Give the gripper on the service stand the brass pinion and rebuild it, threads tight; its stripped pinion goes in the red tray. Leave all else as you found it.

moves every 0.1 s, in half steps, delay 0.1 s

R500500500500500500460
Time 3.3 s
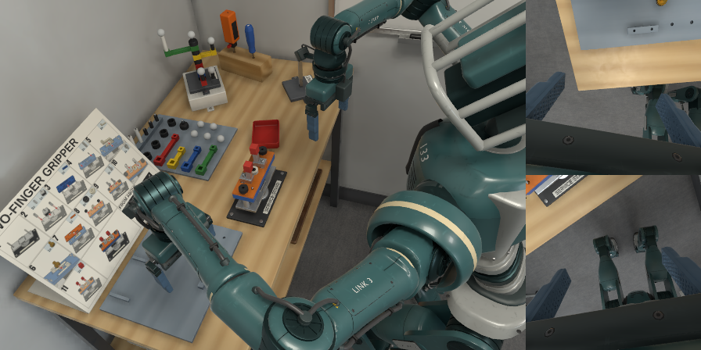C548 R528660436500600500563500578110e581616487 L454676358500600500562500578110e503626301

R506502509500504500460
R517502523500510500460
R531504538500514500460
R540504551500520500460
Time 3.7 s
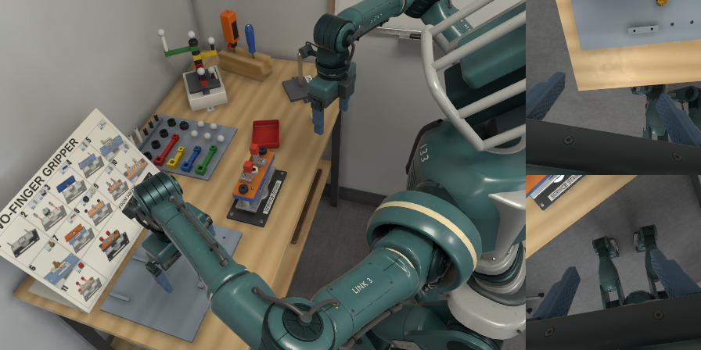C548 R531661440500600500566500575081e583617489 L454676358500600500562500578110e503626301

R548506563500524500460
R556508572500528500460e576508549
R561508577500530500465e584510547
R562508579500532498500e587516545
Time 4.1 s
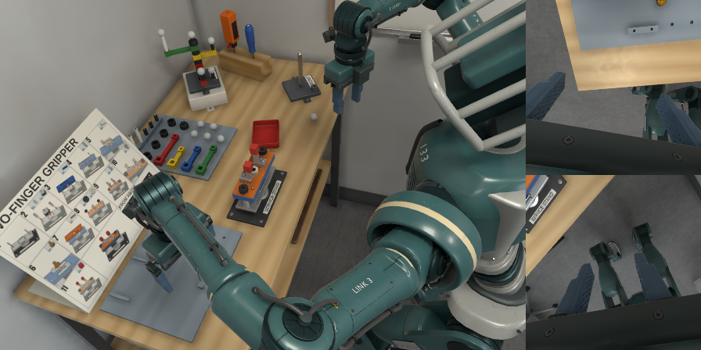C548 R542662454500600500580500561045e596618499 L454676358500600500562500578110e503626301

R562508581500532498500e588520538
R562508581502532500500
R562508581502532500500
R562508581500530498500
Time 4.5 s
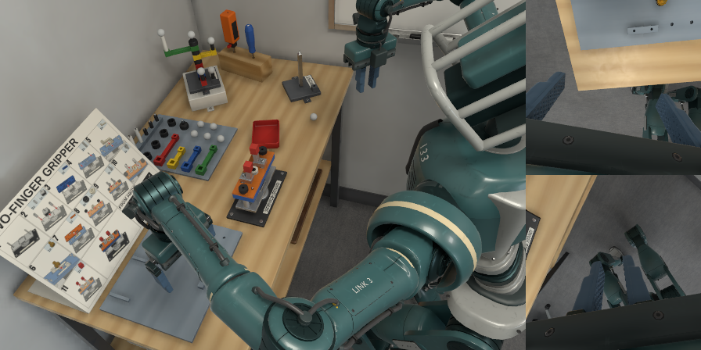C548 R556664471499600500592500539024e616623508 L454676358500600500562500578110e503626301

R562510581500530498500
R562510579502532500500e586532508
R560508577502532500500e580530501
R559506573500530500500e573536499
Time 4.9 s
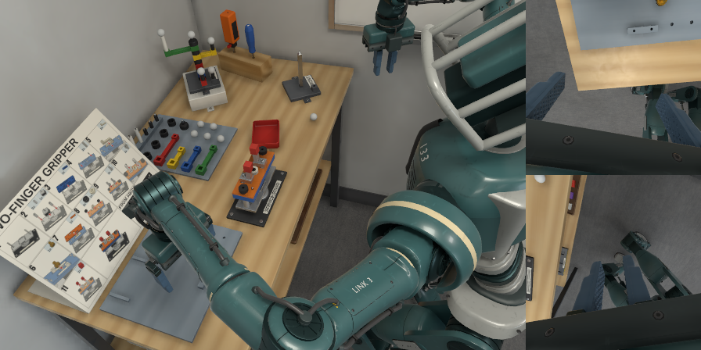C548 R570666489500600500599500516024e636631512 L454676358500600500562500578110e503626301

R554508570500526500500e560534495
R548508563502524498500
R542504554502522498500
R536504545500518500500
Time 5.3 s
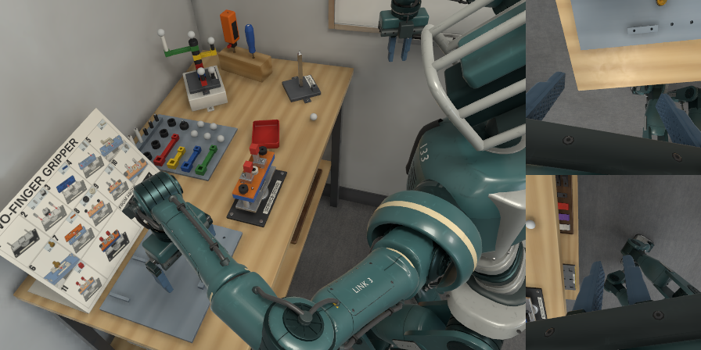C548 R582668503500600500600500496024e650638511 L454676358500600500562500578110e503626301

R531504538500514500500
R526504533502512500500
R515502521502508500500
hold
